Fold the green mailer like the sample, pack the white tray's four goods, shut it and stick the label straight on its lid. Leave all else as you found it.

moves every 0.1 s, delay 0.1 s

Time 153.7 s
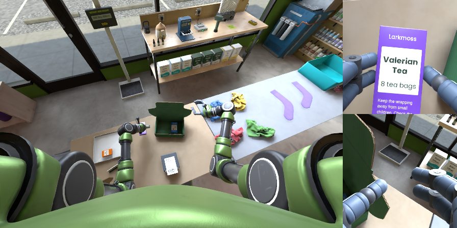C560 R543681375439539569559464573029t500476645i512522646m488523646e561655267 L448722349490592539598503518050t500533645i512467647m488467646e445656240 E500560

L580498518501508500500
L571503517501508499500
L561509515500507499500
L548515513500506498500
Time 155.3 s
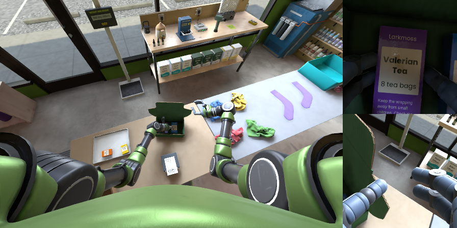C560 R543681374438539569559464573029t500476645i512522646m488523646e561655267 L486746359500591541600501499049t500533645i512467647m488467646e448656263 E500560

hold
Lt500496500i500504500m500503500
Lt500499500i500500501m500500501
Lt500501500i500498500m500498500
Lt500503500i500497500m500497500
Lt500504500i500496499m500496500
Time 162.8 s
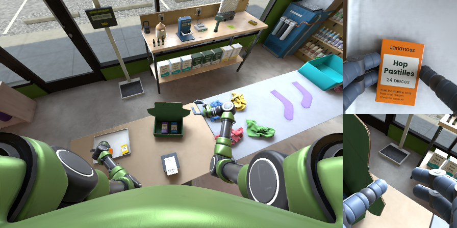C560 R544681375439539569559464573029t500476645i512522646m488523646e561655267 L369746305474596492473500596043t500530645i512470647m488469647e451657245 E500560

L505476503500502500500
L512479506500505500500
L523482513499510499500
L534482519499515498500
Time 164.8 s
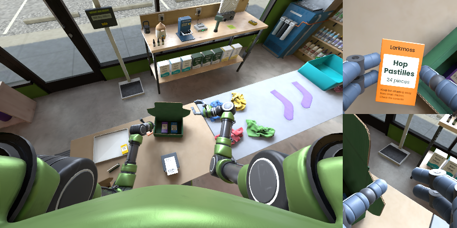C560 R543681375439539569559464573029t500476645i512522646m488523646e561655267 L460721344484596521583502556043t500530645i512470647m488469647e443656239 E500560

L581511526501532499500
L580516525501532499500
L575520523501530499500
L567523520500527499500
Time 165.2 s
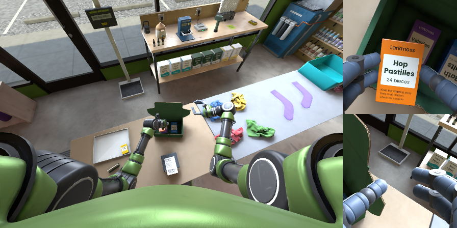C560 R543681374439539569559465573029t500476645i512522646m488523646e561655267 L485725352492596526597502525043t500530645i512470647m488469647e447657255 E500560

L555522516500523498500
L542520512500518498500
L526520507
L514523503500506499500
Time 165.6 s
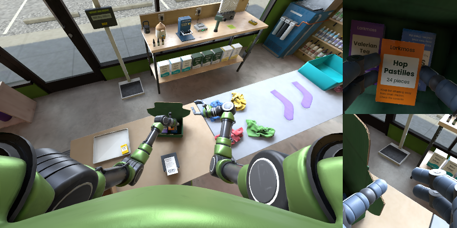C560 R543681374439539569559465573029t500476645i512522646m488523646e561655266 L503732357499596527600501500043t500530645i512470647m488469647e452655267 E500560

L505526501
L501525500
L499519499
hold
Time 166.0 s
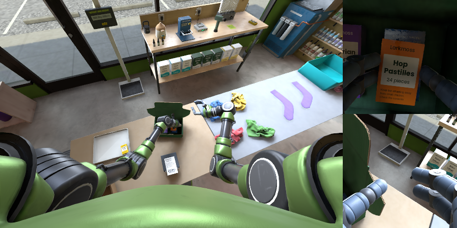C560 R543681374439539569559465573029t500476645i512522646m488523646e561655267 L505740358500596527600500497043t500530645i512470647m488469647e454654271 E500560

hold
hold
hold
hold
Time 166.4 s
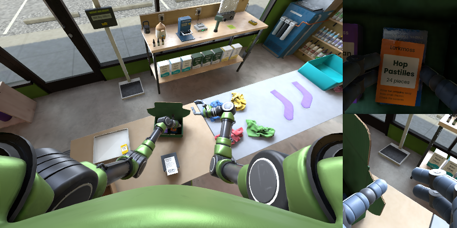C560 R543681375438539569559465573029t500476645i512522646m488523646e561655267 L505741359501596528600500497043t500530645i512470646m488469647e455654271 E500560

Lt500496499i500504499m500503499
Lt500500501i500500501m500500501
Lt500502500i500498500m500498500
Lt500503500i500497500m500497500
Lt500504500i500496500m500496500
Lt500508500i500492500m500492500
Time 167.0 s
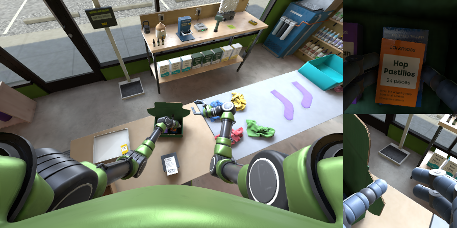C560 R543681374438539569559465573029t500476645i512522646m488523646e561655267 L505742358501596527600500497048t500533645i512468647m488467647e455654271 E500560

Lt500509500i500491500m500492500
hold
hold
Lm500499500
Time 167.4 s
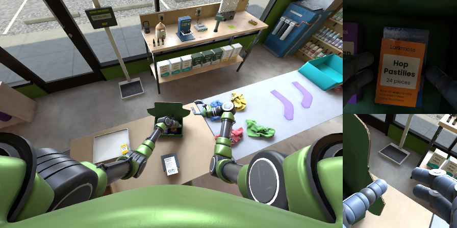C560 R543681374438539569559465573029t500476645i512522646m488523646e561655267 L505742358501596527600500497065t500542645i512459647m488459647e455654271 E500560

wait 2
L500491500
L500477499
L500465499
L499460499
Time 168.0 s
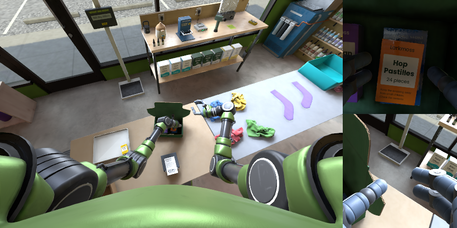C560 R543681374438539569559465573029t500476645i512522646m488523646e561655266 L505738358501596527600500497066t500542645i512459647m488459647e454654269 E500560

L498464498
L494474497
L488482494501499500500
L478488490501497500500
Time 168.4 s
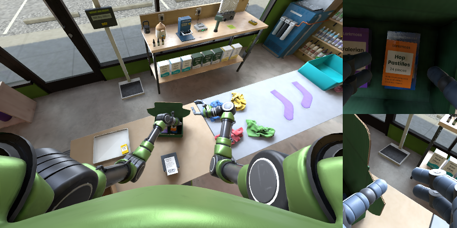C560 R543681374438539569559465573029t500476645i512522646m488523646e561655267 L505728358501596527600500497066t500542645i512459647m488459647e452655266 E500560

L465490484502496500500
L451490478502494501500
L438491473502493501500
L429492470502492501500
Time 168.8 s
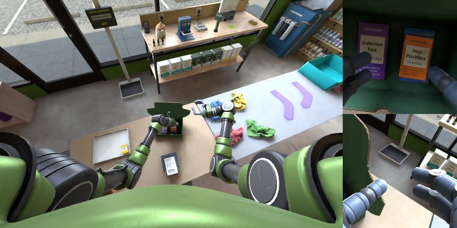C560 R543681374438539569559465573029t500476645i512522646m488523646e561655266 L493724353499596529600500501066t500542645i512459647m488459647e446657254 E500560

L424494468502492500500
L422496468502492500500
L421499468502492500500
L421500469502492500500
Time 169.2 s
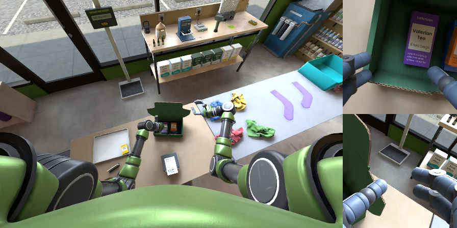C560 R544681374438539569559465573029t500476645i512522646m488523646e561655267 L470722344497595531599500510066t500542645i512459647m488459647e444656239 E500560

L421502469502492501500
L421503470502492501500
L421504469502492501500
L421504469502491501500
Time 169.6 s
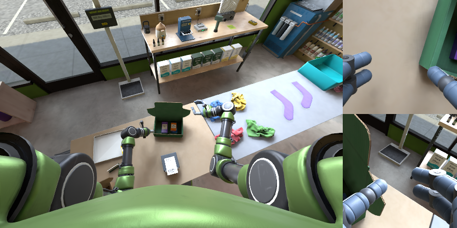C560 R543681375438539569559465573029t500476645i512522646m488523646e561655267 L445723335495594533598499518066t500542645i512459647m488459647e450655230 E500560

L422504467502491501500
L422504466503490502500
L423504464504489503500
L424503460504487503500
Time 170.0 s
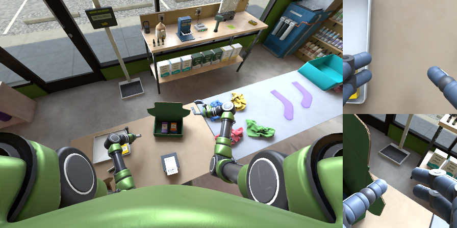C560 R543681375438539569559465573029t500476645i512522646m488523646e561655267 L423724326492594535596499527066t500542645i512459647m488459647e456654231 E500560

L437502465504488503500
L459501476
hold
hold
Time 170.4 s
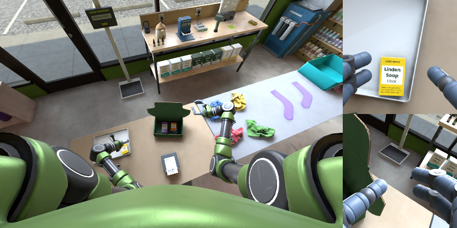C560 R544681375438539569559464573029t500476645i512522646m488523646e561655267 L402725315485591538592499539066t500542645i512459647m488459647e461655237 E500560

hold
hold
L499516496t500501500
L499533494500499501500
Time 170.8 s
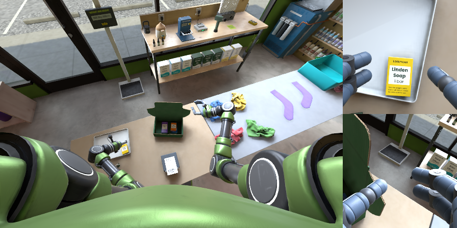C560 R543681375439539569559465573029t500476645i512522646m488523646e561655267 L401725315484591537592500539066t500542645i512459647m488459647e461655238 E500560

L499547493
L500550495
L500543496
L500534498
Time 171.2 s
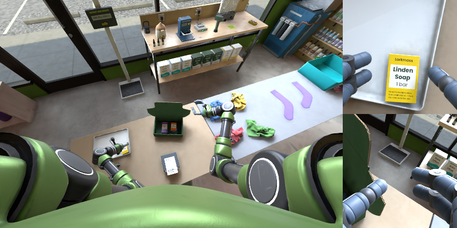C560 R543681375439539569559465573029t500476645i512522646m488523646e561655267 L400739313483591537592500540067t500543645i512459647m488459647e458655240 E500560

L500521498
L500511499
hold
hold
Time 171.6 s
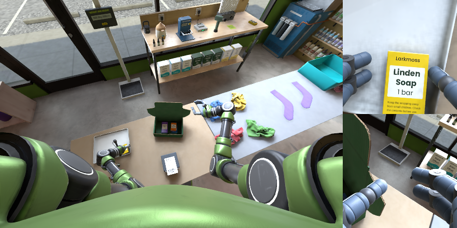C560 R544681375439539569559464573029t500476645i512522646m488523646e561655267 L400746313483591537592501540067t500542645i512459647m488459647e457656241 E500560

hold
Lt500496500i500504500m500504500
Lt500488500i500512500m500512500
Lt500488500
Lt500488500i500512500m500512500
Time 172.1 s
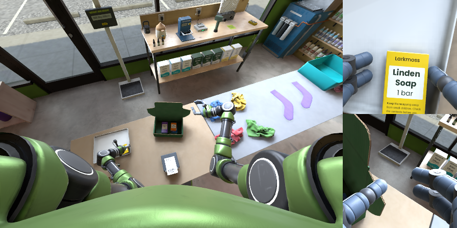C560 R543681375439539569559465573029t500476645i512522646m488523646e561655267 L401746313483591537592501540055t500536646i512465647m488464647e457656241 E500560

Lt500497500i500502500m500502500
Lt500496499i500504499m500502499
Lt500493498i500507499m500504499
Li500507498
Lt500491498i500509498m500506499
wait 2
L500488499
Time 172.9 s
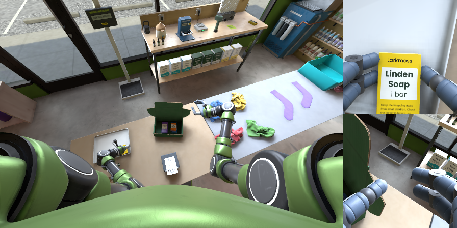C560 R544681375439539569559465573029t500476645i512522646m488523646e561655267 L401746313483591537592501540045t500531645i512469647m488469646e457656241 E500560

L501478500
L505472504500501500500
L511473509499503500500
L520475517499506500500
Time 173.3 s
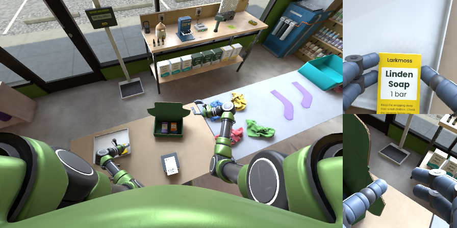C560 R544681375439539569559464573029t500476645i512522646m488523646e561655267 L402739314483591537592501539045t500531645i512469647m488469646e459655239 E500560

L530475525498508500500
L542474533498509500500
L553474538498510499500
L562476540499511499500
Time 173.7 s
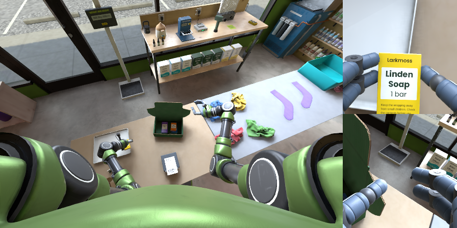C560 R544681375439539569559465573029t500476645i512522646m488523646e561655267 L413731323486592536595502531045t500531645i512469647m488469646e457655235 E500560

L568479540500510499500
L572481538500510500500
L575483537501509500500
L577484535501509499500
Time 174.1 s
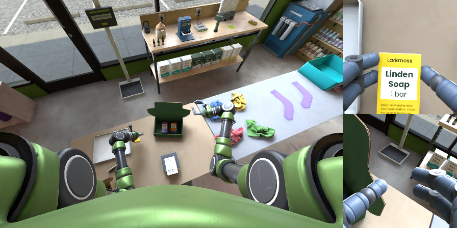C560 R543681375439539569559464573029t500476645i512522646m488523646e561655267 L435725336490593536598503520045t500531645i512469647m488469646e451655232 E500560

L577486534502508499500
L576489533502508499500
L574494533502508499500
L568499532502508499500
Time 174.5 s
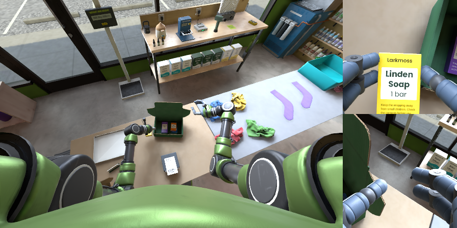C560 R543681375439539569559464573029t500476645i512522646m488523646e561655267 L459722347493592538599503512045t500531645i512469647m488469646e445656238 E500560

L560505530502508498500
L550512528502508498500
L542518526501507498500
L533523524501507499500
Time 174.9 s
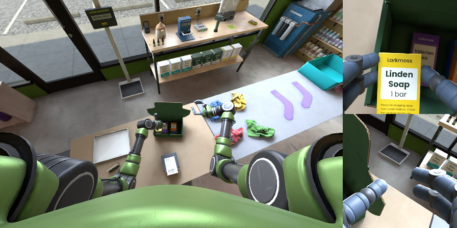C560 R543681374439539569559465573029t500476645i512522646m488523646e561655267 L477725356497592540600501504045t500531645i512469647m488469646e445657250 E500560

L525526522501506499500
L517529516501505499500
L510531510
L504531504
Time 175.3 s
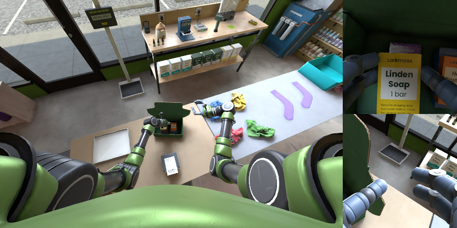C560 R543681374439539569559465573029t500476645i512522646m488523646e561655267 L484734362500591540600501498045t500531645i512469647m488469646e447656260 E500560

L501529501500501500500
L500520500
hold
hold
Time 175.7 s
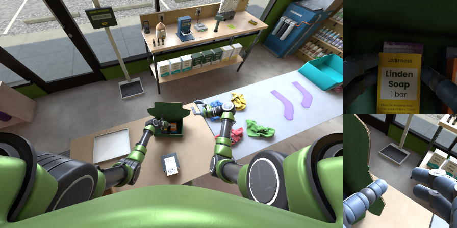C560 R543681374439539569559465573029t500476645i512522646m488523646e561655267 L484741363501591541600501497044t500530645i512469646m488469646e448656263 E500560

hold
hold
R483498499499499500500 Lt500494499i500506499m500504499
R467496499499497500500 Lt500498500i500502500m500501500
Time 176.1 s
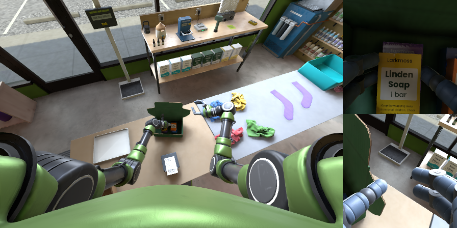C560 R543681375438539569559465573029t500476645i512522646m488523646e561655267 L484741363501591541600501497044t500530645i512469646m488469646e448656264 E500560

R453495498499496500500 Lt500501500i500499500m500499500
R451495498500496500500 L499499498t500502500i500498500m500498500
R464496498 L499487498t500503500i500497500m500497500
R479497498 L499472498t500504500i500496500m500496500
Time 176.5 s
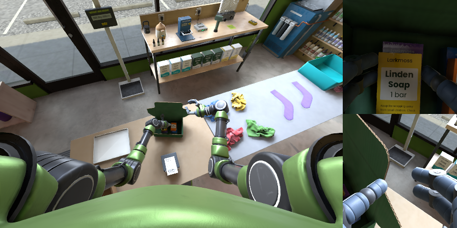C560 R529680374436540566556465575029t500476645i512522646m488523646e558655266 L484741363501592540600501497049t500533645i512467647m488467646e448656263 E500560

R493498498500499500500 L500462499t500507500i500495500m500494500
L499460499
R500499498 L497468498t500504500
L493476497499501499500
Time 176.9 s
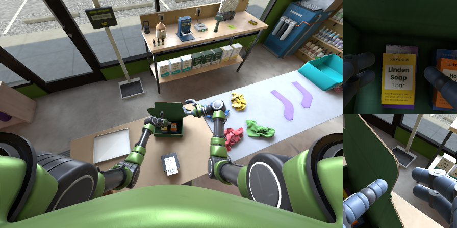C560 R527680374435540565555465576029t500476645i512522646m488523646e558655266 L484729363501591540600501497060t500539645i512462647m488462646e447656259 E500560

L485485495498502498500
L475490492497504496500
L462493489495506494500
L450496486493509492500
